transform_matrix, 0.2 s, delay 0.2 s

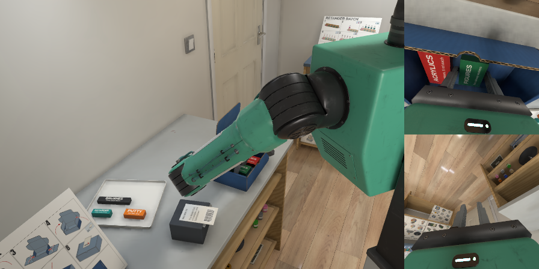R 436 -302 938, 38 0 -92, -1 100 0, 26. L 531 170 838, 22 19 -96, -65 76 0, 63. Base. Camera -440 587 1649, 83 -23 -52, -31 -95 -7
right matrix: -0.924 -0.008 0.383 0.436 -0.007 1.000 0.003 -0.302 -0.383 0.000 -0.924 0.938; gripper: 0.026
left matrix: -0.731 -0.647 0.216 0.531 -0.619 0.763 0.186 0.170 -0.285 0.002 -0.959 0.838; gripper: 0.063
base: 0.000 0.000 0.000

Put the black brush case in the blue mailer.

right matrix: -0.924 -0.008 0.383 0.436 -0.008 1.000 0.002 -0.302 -0.383 -0.001 -0.924 0.938
left matrix: -0.732 -0.647 0.214 0.526 -0.619 0.763 0.186 0.171 -0.283 0.003 -0.959 0.893
